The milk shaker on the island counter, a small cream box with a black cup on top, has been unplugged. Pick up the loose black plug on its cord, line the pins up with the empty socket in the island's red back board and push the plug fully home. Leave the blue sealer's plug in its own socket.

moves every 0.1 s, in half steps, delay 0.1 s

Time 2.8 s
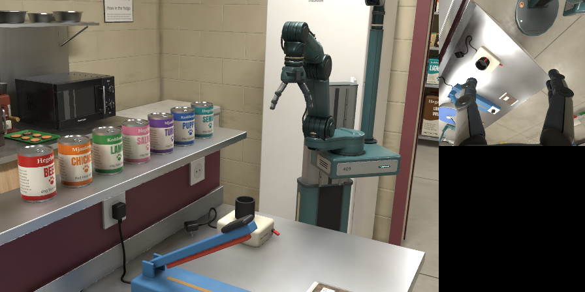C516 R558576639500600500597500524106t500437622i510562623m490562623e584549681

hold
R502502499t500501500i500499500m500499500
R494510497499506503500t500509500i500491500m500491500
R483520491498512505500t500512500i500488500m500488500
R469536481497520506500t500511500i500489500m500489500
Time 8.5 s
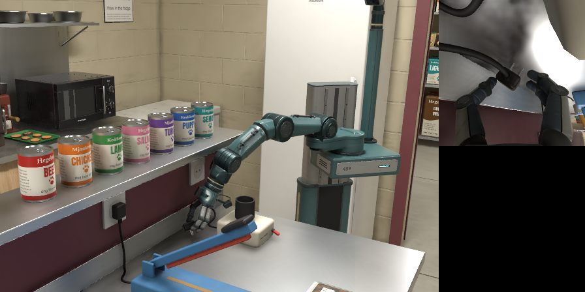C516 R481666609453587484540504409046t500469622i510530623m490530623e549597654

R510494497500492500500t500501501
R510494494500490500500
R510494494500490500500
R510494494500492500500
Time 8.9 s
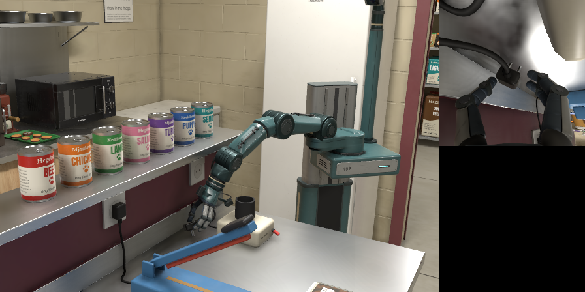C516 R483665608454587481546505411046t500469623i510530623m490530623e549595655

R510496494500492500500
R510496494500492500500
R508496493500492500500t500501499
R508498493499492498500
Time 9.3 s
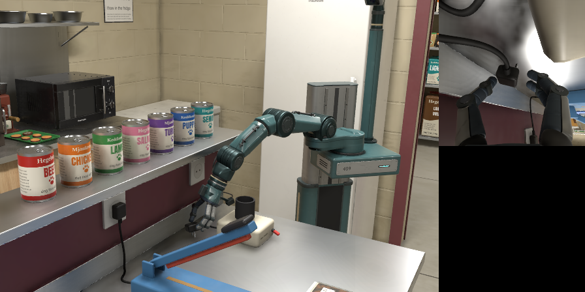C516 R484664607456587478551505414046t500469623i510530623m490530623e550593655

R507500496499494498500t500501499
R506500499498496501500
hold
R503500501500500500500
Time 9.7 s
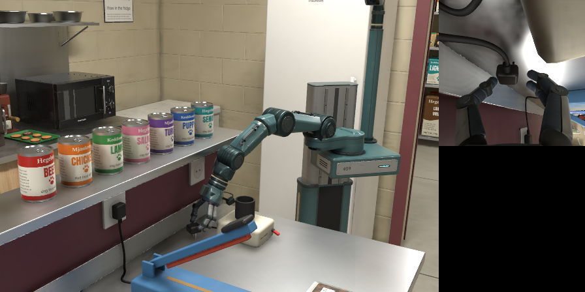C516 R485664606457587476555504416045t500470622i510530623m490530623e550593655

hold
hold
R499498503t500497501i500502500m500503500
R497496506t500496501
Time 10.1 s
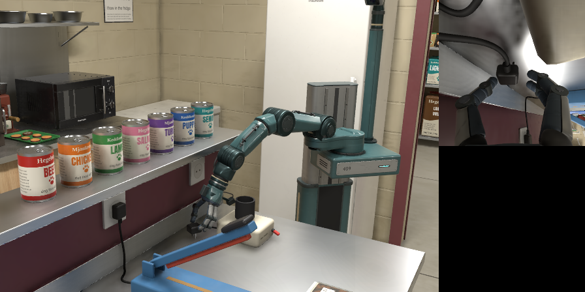C516 R485664606457587476554504416045t500470622i510530623m490530623e550593655

R498498508500502500500
R497502506m500501500
R497504502
R496506500499502498500
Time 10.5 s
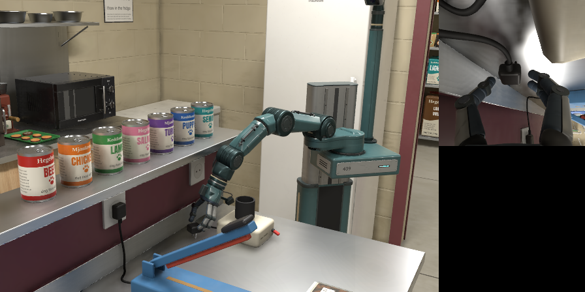C516 R484664607457587477554504416051t500467623i510532623m490532623e549594655

R495508498
R496508497
R498506497
R497504499
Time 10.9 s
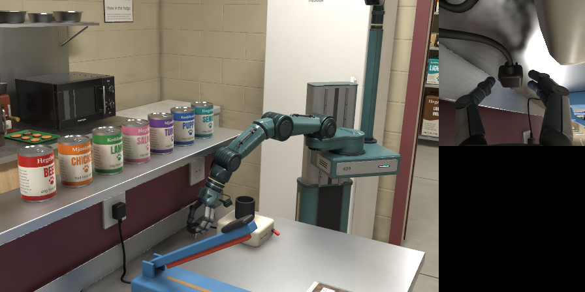C516 R483666606457587477553504415051t500466623i510532623m490532623e549598655

hold
hold
hold
R506498503t500505500i500495500m500495500
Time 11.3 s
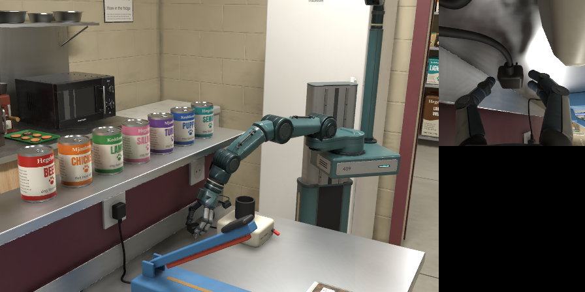C516 R482667606457587477553504415051t500466623i510532623m490532623e549599655

R509498504
Rt500505500i500495500m500495500
Rt500506500i500495500m500495500
R502498503t500506500i500495500m500495500
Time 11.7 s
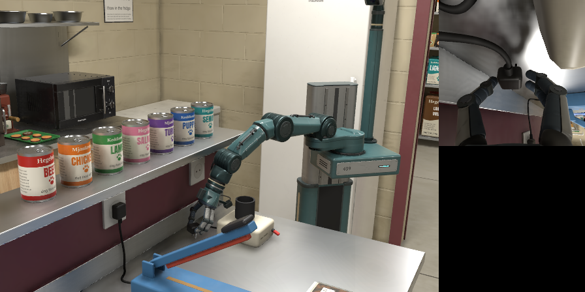C516 R483667606457587477553504415041t500472623i510527623m490527623e549597655

Rt500506500i500494500m500495500
Rt500506500i500494500m500495500
Rt500501500i500494500m500498500
R506496503t500505498i500497499m500497499
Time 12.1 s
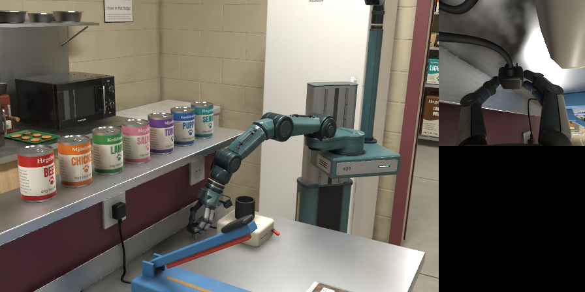C516 R483667606457587477553504415033t500475623i510523624m490523623e549597655

R507492505503502501500t500510497i500495498m500495499
R510486510504504503500t500514496i500493497m500492498
R511482516503508505500t500512496i500492497
R513478527504512507500i500491498m500491498
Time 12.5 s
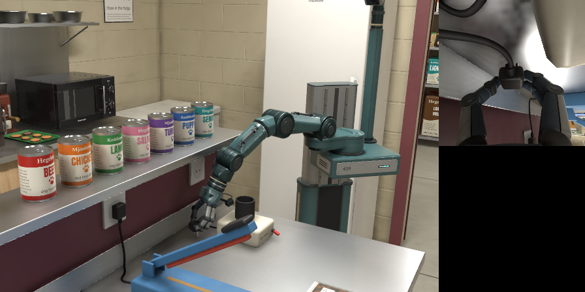C516 R484664608455587480550506414031t500477622i510523623m490523623e550592655

R514476533506516510500
R512476537507520512500t500511497
R511478540508524514500e515472503
R511478540508524514500
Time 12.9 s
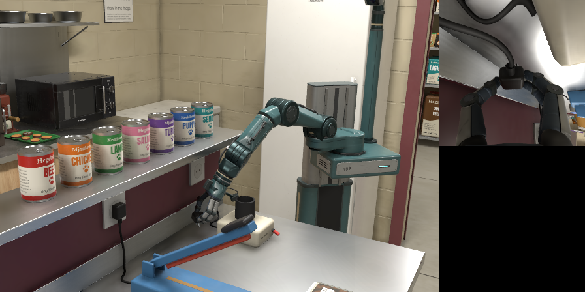C516 R486660616445583491536514408031t500477622i510523623m490523623e554583656

R510476543506526515500
R513476543505528518500
R515476544507528521500
R516476549506532524500
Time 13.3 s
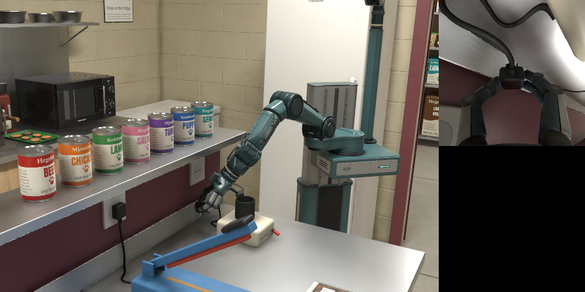C516 R488655625435575507515522404031t500478622i510523623m490523623e557578656

R518476552503534526500
R520478556503536530500
R522480556501538534500
R525486557498540538500
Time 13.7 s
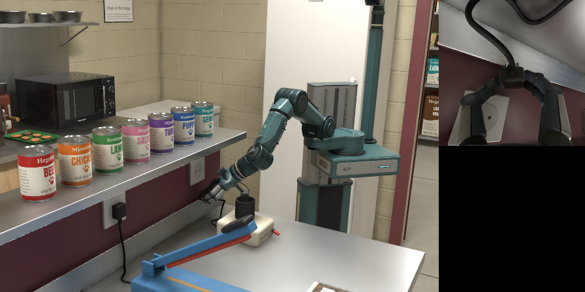C516 R492650637424559527484523404031t500478622i510523623m490523623e561576655

R527492556496542541500
R527496552494540542500
R525500545492534539500
R520504537492528532500
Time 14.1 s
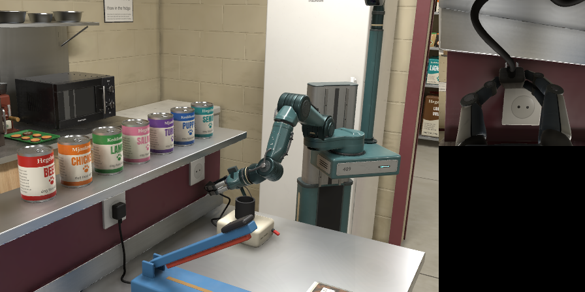C516 R497648648420537547453509412031t500478622i510523623m490523623e562581651

R515506526495520524500
R508502514498510513500
hold
hold
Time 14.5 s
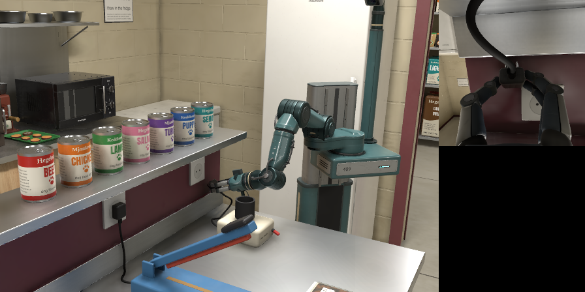C516 R499649652421530554444501417031t500478622i510523623m490523623e562584649

R500502504497500504500
R497504506497500506500
R493506508501500506500
R491506509503500505500
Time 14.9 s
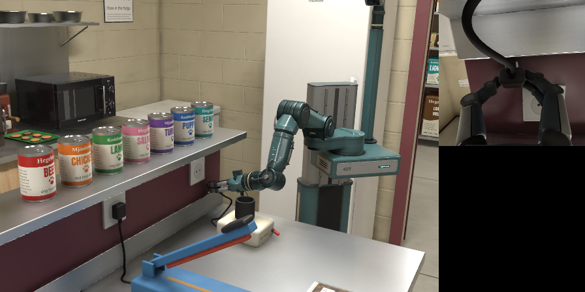C516 R498650653420528553444499417031t500478622i510523623m490523624e561586649

R493506508503500505500
R496508505
R501508502
R504508500498500497500
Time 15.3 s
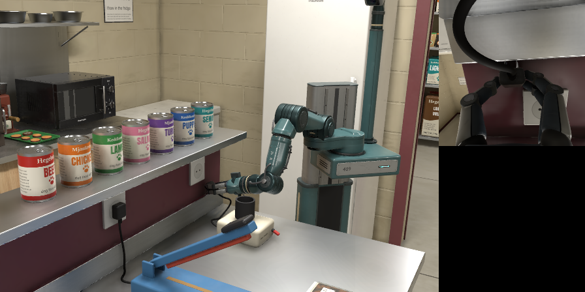C516 R497651653420525554444498417031t500478622i510523623m490523623e560588649

R506508499496500493500
R509508500496500493500
R509510500496500493500
R508510498495500491500t500510498i500489497m500490497
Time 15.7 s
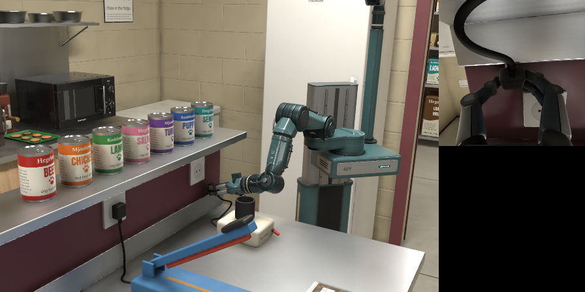C516 R498653653421530553444498417031t500478622i510523624m490524623e561587649

R508510498494500490500
R506512499495500491500
R507512501495500491500
R507510501495500491500
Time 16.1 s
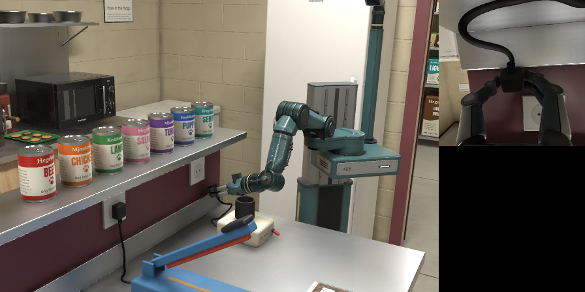C516 R499654652423536552444499417031t500477623i510523624m490523622e561586649

hold
hold
hold
R504504503497500495500
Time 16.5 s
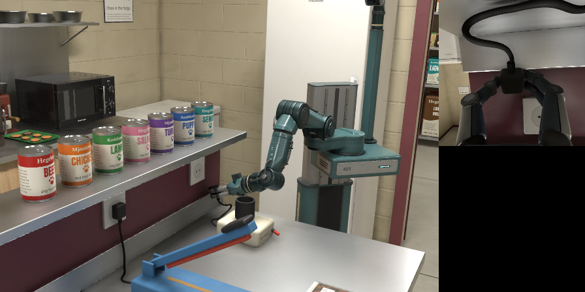C516 R499655652423538551444499417031t500477623i510523624m490523622e561585649

R503504501494500490500
R501502502490500487500
R502502503490500487500
R502502503491500489500
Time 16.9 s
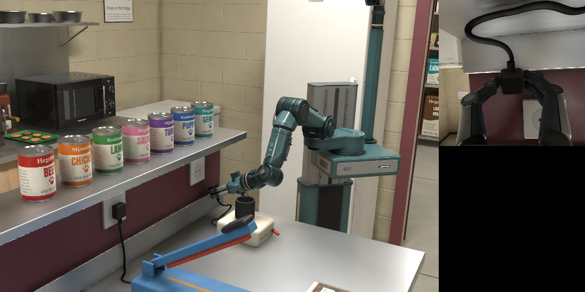C516 R499655652426547549444499417031t500477623i510523624m490523622e561582651

R501502502494500490500
R503496501497500495500t500511497m500492499
R502488499501500502500
R501474490508500510500
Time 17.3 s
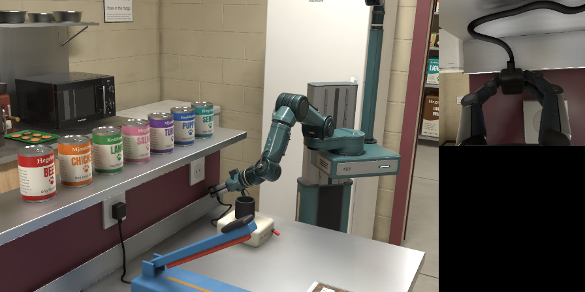C516 R499654652428550548444499417031t500477623i510523623m490523623e561580653

R500460479511498516500
R497448470516498525500
R495440462520498532500
R493444458522498536500
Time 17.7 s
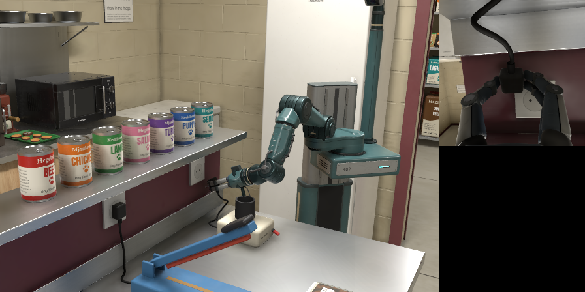C516 R498643645420531552445499417031t500477623i510523623m490523623e564582648

R491452459522498536500
R492464465518496529500
R494476476513496523500
R496488489508498514500
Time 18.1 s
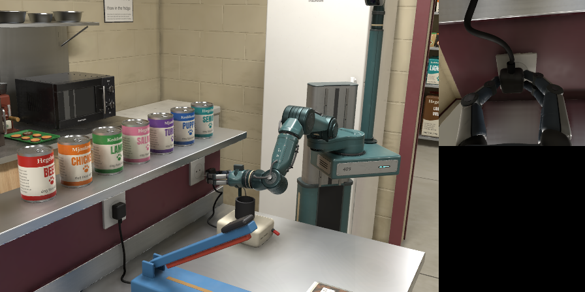C516 R496635638415506553447499415031t500477623i510523623m490523623e565590642

hold
hold
R502498503
hold
hold
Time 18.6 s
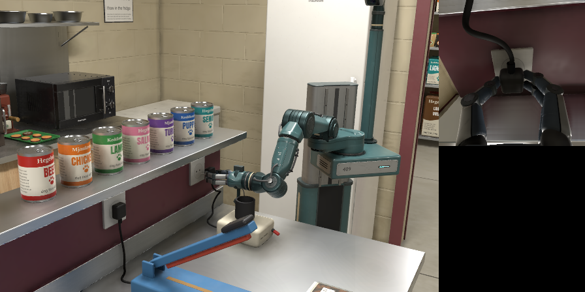C516 R495634637415503553447499415031t500477623i510523623m490523623e565591642

hold
R499500503
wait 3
R500496504501498502500
R497492506502498503500
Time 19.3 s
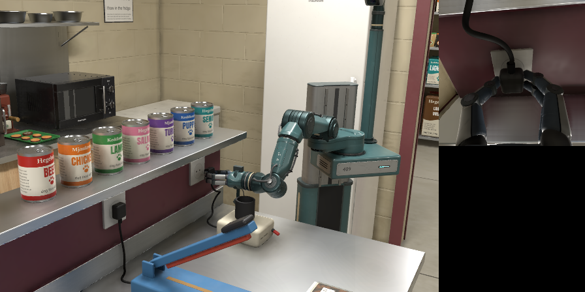C516 R495634637415503552447499415031t500477623i510523623m490523623e564591642

R494490506504498503500
R494492506504498503500
R493494508
R490496510
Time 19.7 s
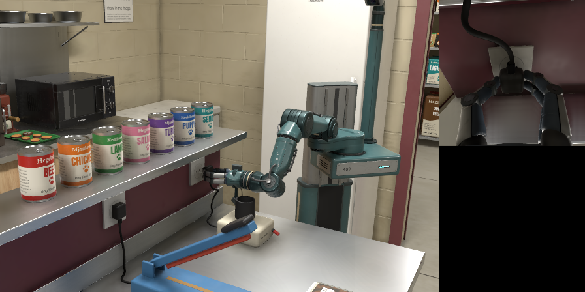C516 R493633638414500551449500414031t500477623i510523623m490523623e564591643

R490498510
R491498509
R491500509
R493500508
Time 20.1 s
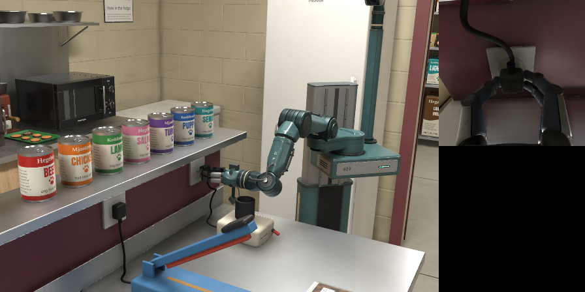C516 R491633639414500551449500414031t500477623i510523623m490523623e562591644

R497502506
R495504507
R495506507
R495506507
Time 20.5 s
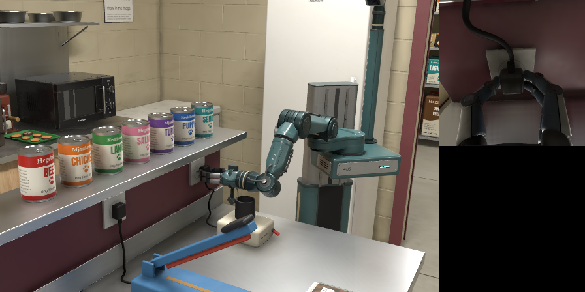C516 R490634640414500551449500414031t500477623i510523623m490523623e561593644

R497506506
R497506506
hold
hold
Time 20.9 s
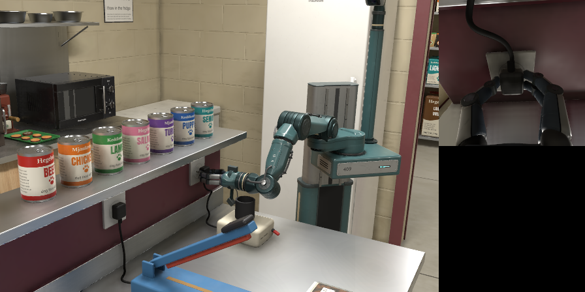C516 R490635640414499551449500414031t500477623i510523623m490523623e561593644

R497498506
R497494506
R497494506
hold
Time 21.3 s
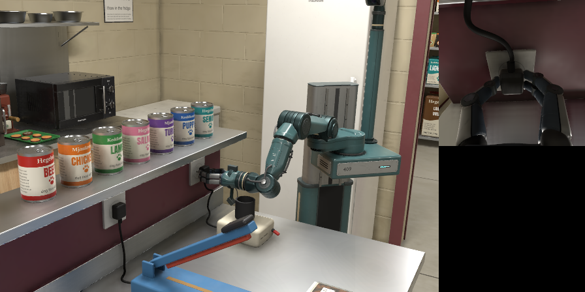C516 R490634640414500551449500414031t500477623i510522623m490523623e561593644

hold
Rt500515495i500487496m500489497
R497500506499502503500t500527488i500478492m500479493
R495500507t500538477i500468485m500469486
R491500509501500502500t500538476i500467484
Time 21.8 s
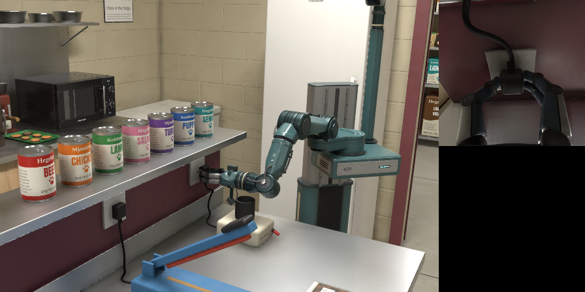C516 R490634640415499552448499415029t500478622i510522623m490522623e561593644

R488500511t500538477m500468486
R483500514
R477500517
R477500517
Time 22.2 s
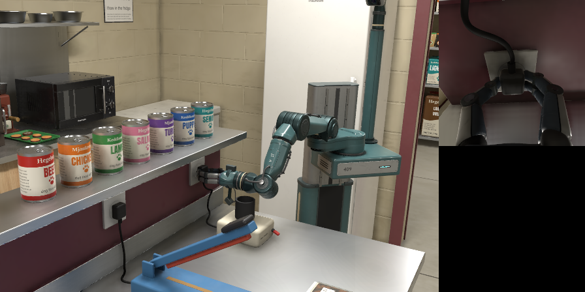C516 R488634641414498552448500414029t500479621i510522623m490522622e560594645

R474498519
R469498522t500538476i500468485m500469486
hold
hold
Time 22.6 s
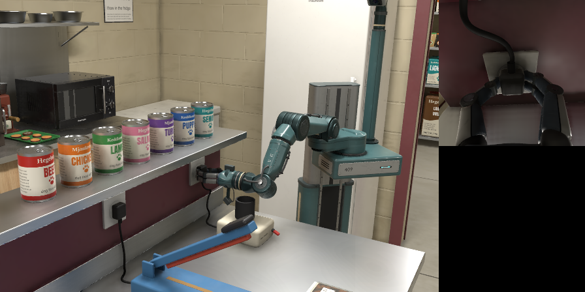C516 R487634642414498551449500414029t500479621i510522622m490522622e559594646

R484498513
R493498508
R500498504
R504498503
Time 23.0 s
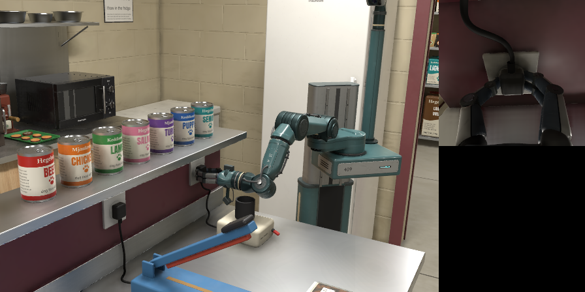C516 R487634642414498551449500414029t500479621i510522623m490522622e559594645

hold
hold
R504498503t500522491i500483494m500483495
R505498502t500499500i500499500m500499500
Rt500498500i500501500m500501500
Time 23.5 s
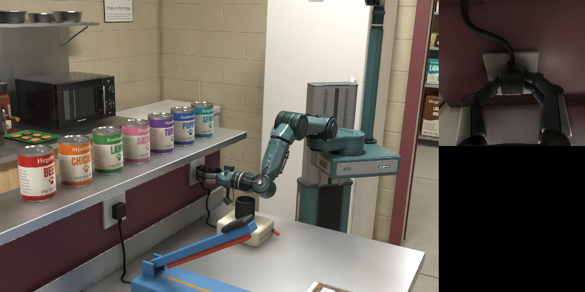C516 R487634642414498552448500414030t500478621i510523623m490523622e560594645

Rt500497500i500502500m500502500
Rt500497500i500503500m500503500
Rt500492500i500507500m500507500
R506498499t500491501i500509500m500510501
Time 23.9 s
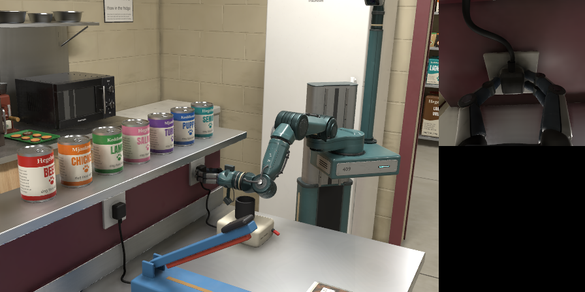C516 R488634641414498552448499414037t500475621i510526623m490526623e560593645

R513498495i500507500m500507501
R528498489
R545498486t500498500m500501500
R561498486
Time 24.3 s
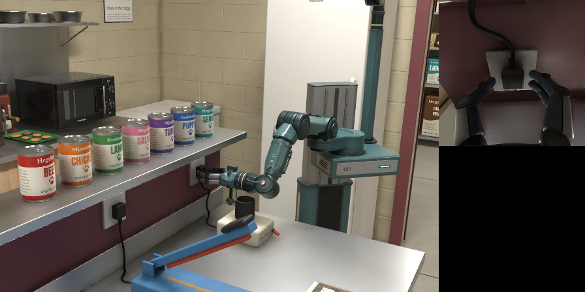C516 R492634640414498552448499414052t500467622i510533623m490533623e563592642

R568498487t500499500
R564498492e532490487
R553498496e526494493
R528500501
